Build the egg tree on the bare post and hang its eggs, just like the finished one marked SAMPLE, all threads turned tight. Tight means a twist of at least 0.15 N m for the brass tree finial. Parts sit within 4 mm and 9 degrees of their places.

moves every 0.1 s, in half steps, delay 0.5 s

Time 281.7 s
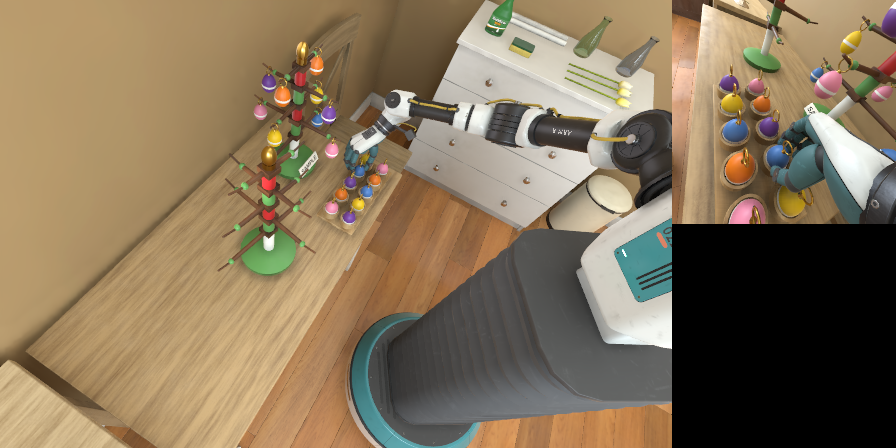C557 R555713433501598479407493464029t515524624i521569626m503567625r488562622l473564609e630631408

R500428494500504500500i500493499
R500424484500510500500t501511498
R496434474500518500500
R492454461497526500500
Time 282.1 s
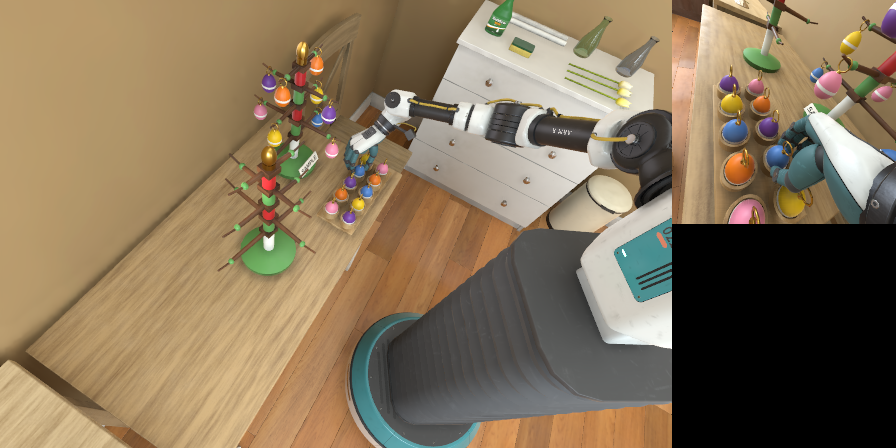C557 R555712433501598479407493464029t515523624i521569625m504567625r488562622l473564609e631631408

R490472453497530500500i499492498
R490484453497532500500t501511498m500496499
R490486458497530500500
R491486463496528501500
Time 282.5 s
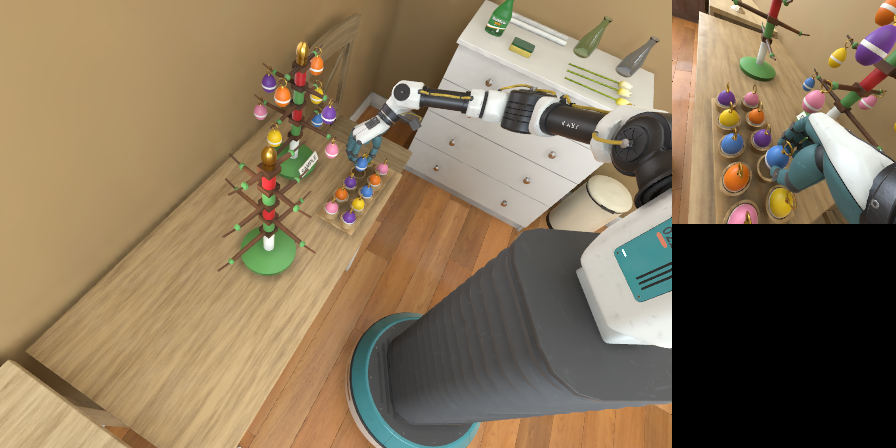C557 R555699431500598479405494468029t515524624i521569626m504567625r488562622l473564609e642619417

R491488465497524500500
R491488465499524501500
R491488465499524501500
R490486461499528501500
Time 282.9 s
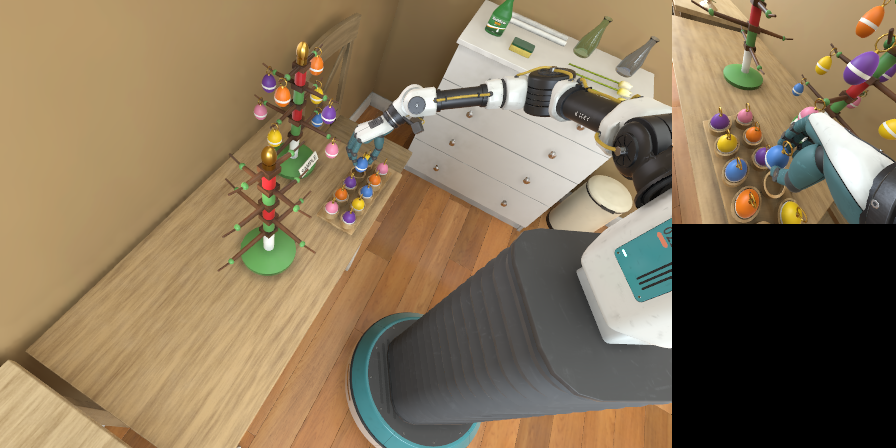C557 R553694423496597478401493488029t515524624i521569626m504566625r488562622l473564609e649612421

R488486460497530500500
R486484457497534500500
R481482455499538501500
R479482455499540501500
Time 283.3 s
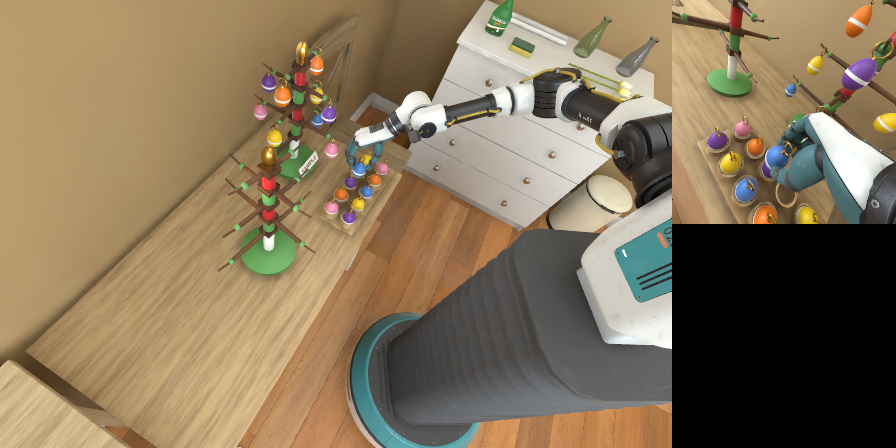C557 R551692417492597477400493503029t515524624i521569626m504566625r488562622l473564609e652614420

R476480457499540501500
R474480464500540500500
R471480470500540500500
R466482480499540499500
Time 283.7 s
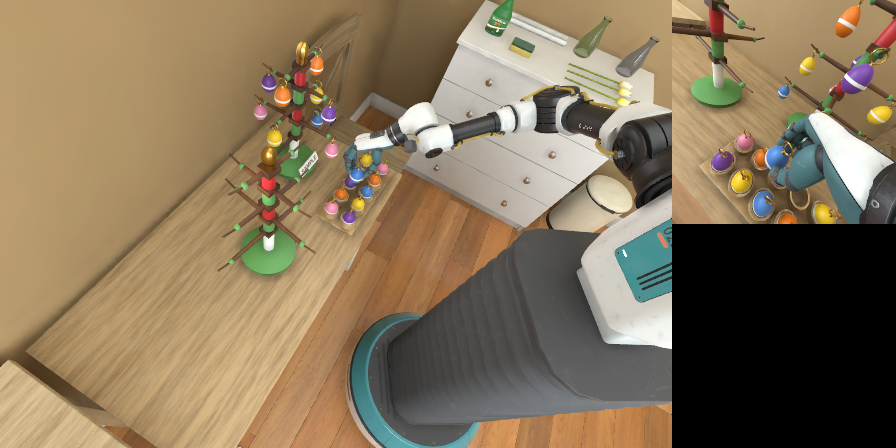C557 R548690410488597477403493524029t515524624i521569626m504566625r488562622l473564609e656623415

R461486489500540497500t500512498
R459494493502540496500
R462504493502538496500
R465512491503538497500
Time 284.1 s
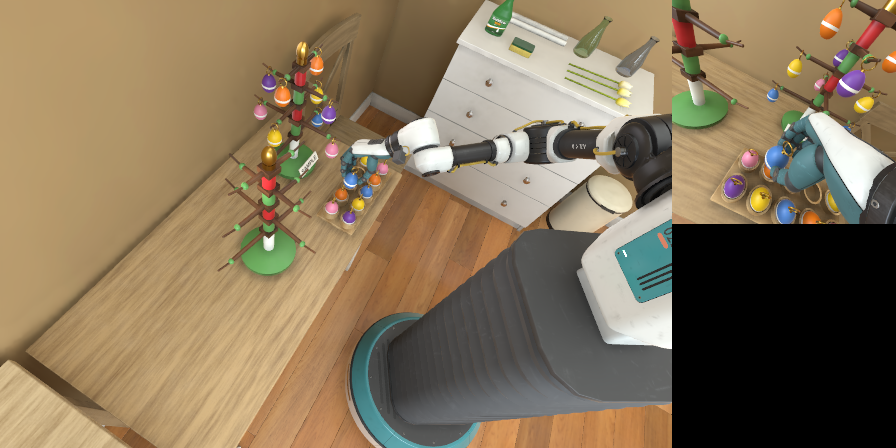C557 R543686402481596481414493550029t515524624i521569626m504566625r488562622l473564609e655639401

R467518490503540497500
R470522487503540497500
R471524486503540497500
R473528484503538497500
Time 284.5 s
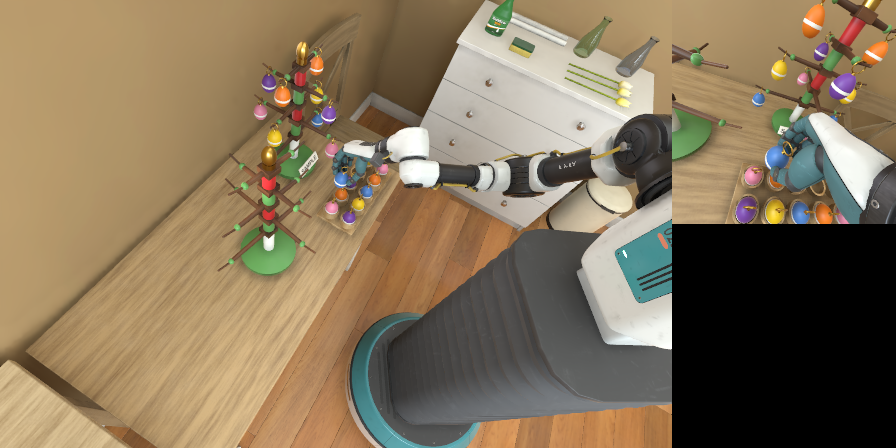C557 R535684400477597487434494575029t514524625i521569626m504566626r488562622l473564609e640655380

R473530484501538499500
R475530484503536497500
R478526485503534497500
R485518486501524499500
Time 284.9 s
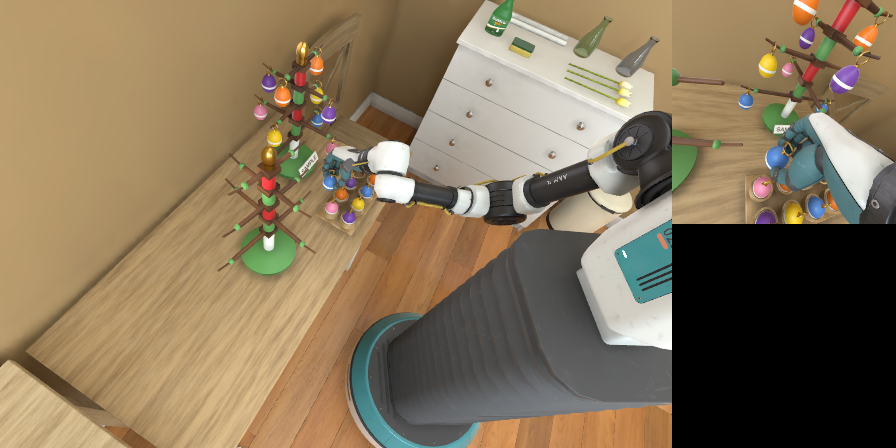C557 R529688399477597494454494588029t514524625i521569626m504566626r488562622l473564609e630658368

R492510491501516499500
hold
hold
hold
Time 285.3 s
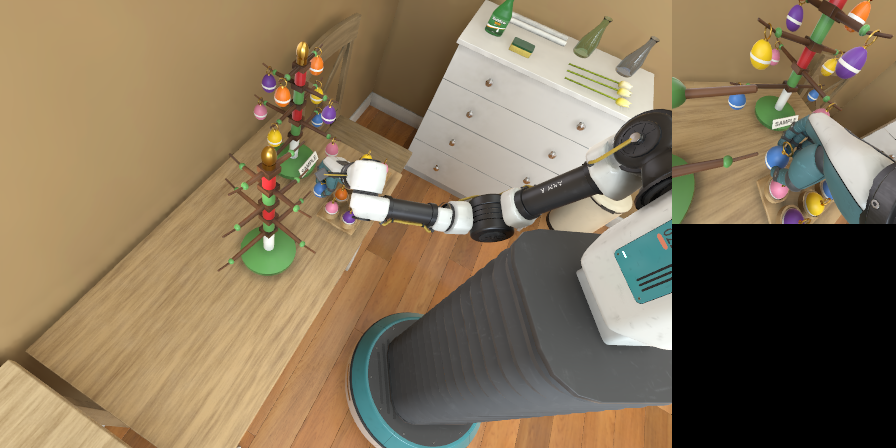C557 R523694396478598501479494598029t514524625i521569626m504566626r488562622l473564609e618658356

hold
hold
R501498499
hold
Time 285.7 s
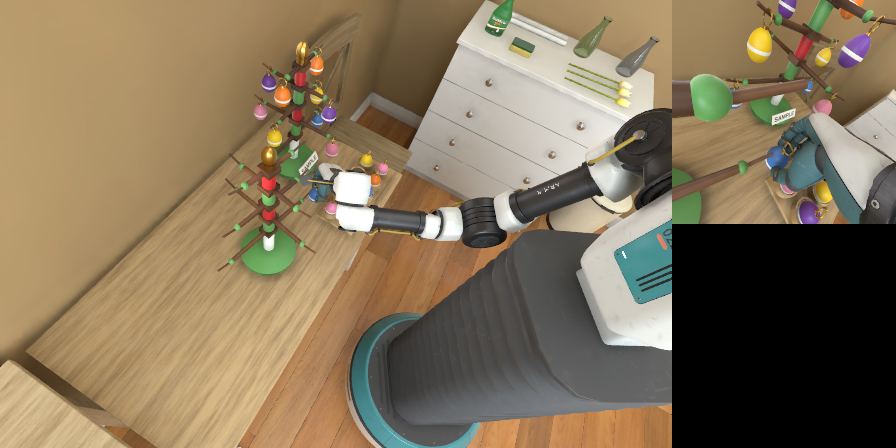C557 R521697395480598505491493599029t514524625i521569626m504566626r488562622l473564609e612656352

hold
hold
hold
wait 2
R501498499
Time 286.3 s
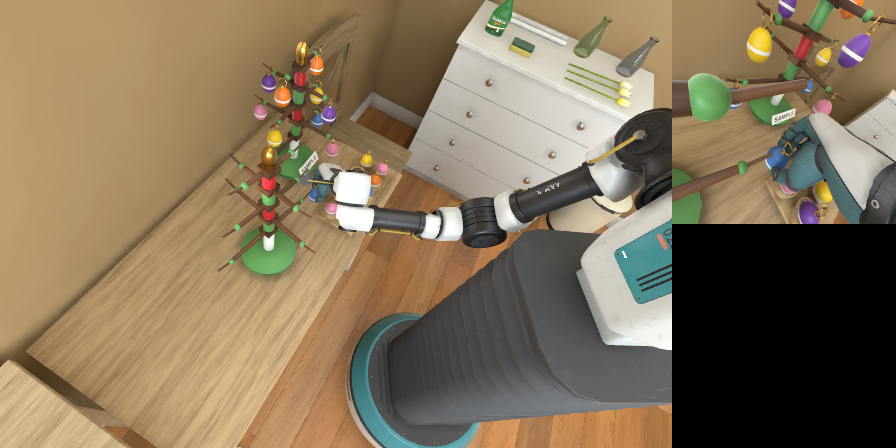C557 R521698395480598505491493599029t514524625i521569626m504566626r488562622l473564609e613656352

hold
R501496499
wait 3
R494496490500502500500
R486496481
R479496473500502500500
R479500470
R479500470
R483502472t502512497
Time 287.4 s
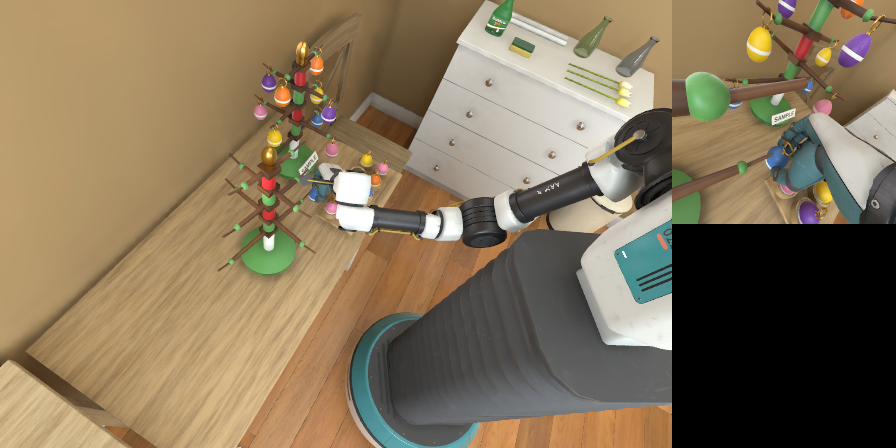C557 R521698395480598505491493599029t514524625i521569626m504566626r488562622l473564609e613656352

R487504479
R495508488
R498506494500500503500
hold
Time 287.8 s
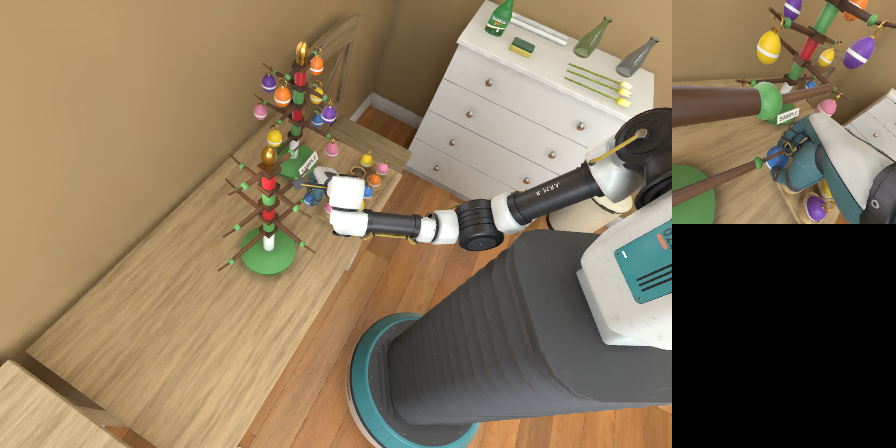C557 R517698391480598505492493599029t514524625i521569626m504566626r488562622l473564609e608654349

hold
hold
Rt500506499i500496499m500498499
R503498497t500500501i500499500m500499500
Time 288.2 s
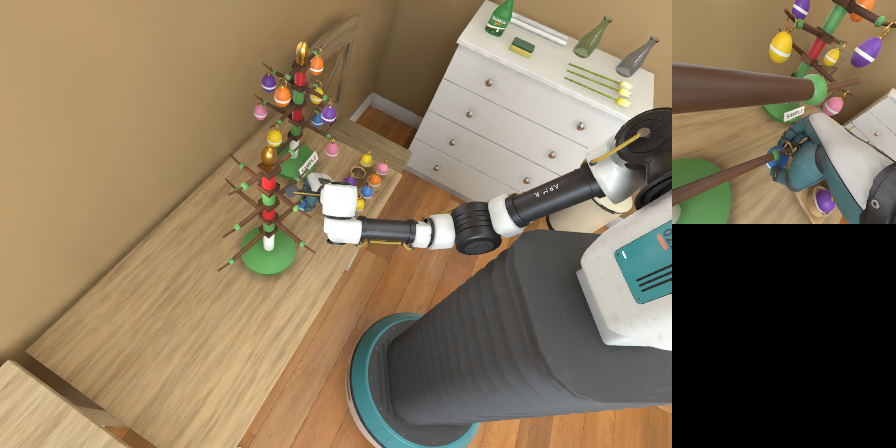C557 R514700387480598505493493599029t515524624i521569626m504566626r488562622l473564609e606653346

Rt500498500i500502500m500502500r500502500l500502500
R504496499t500496500i500504500m500505500r500505500l500505500
R514494501t500491499i500511500m500513500r500514500l500514501
R525488502t500490500i500511500m500513500l500513500
R541484504t500494500i500507500m500509500r500512500l500513499
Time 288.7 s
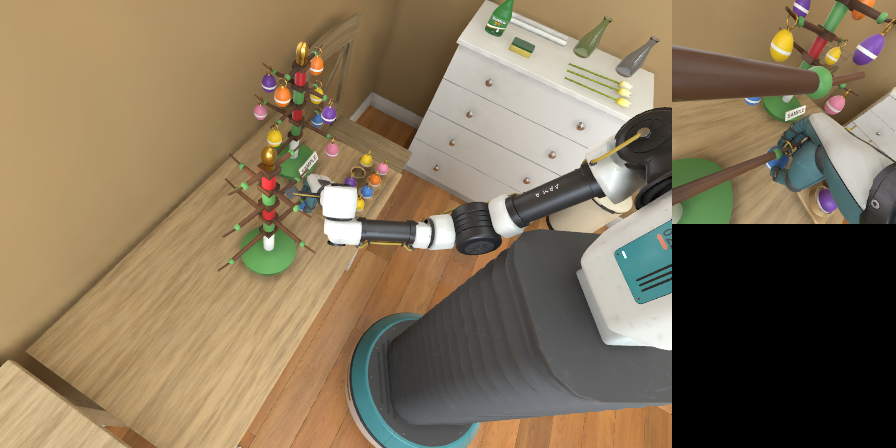C557 R514700387479598505492493599029t515523624i521569626m504566625r488562622l473564609e606653346

R552478507501500499500m500503500r500508500l500507499
R550470517503498497500
R542462529505496493500t500501500
R547464550506496492500
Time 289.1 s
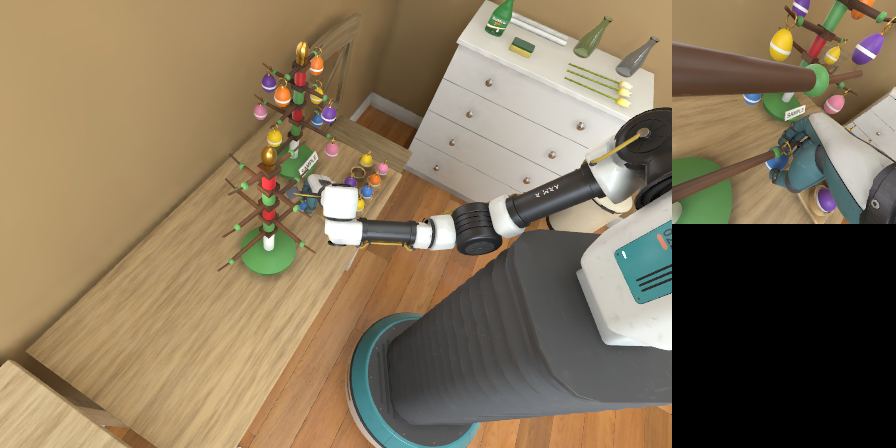C557 R515700387479598505493493599039t515519625i521574626m503572626r488567622l473570610e607654346

R558472566505500490500
R575484575502506490500
R583490576499512490500
R588498575498514491500
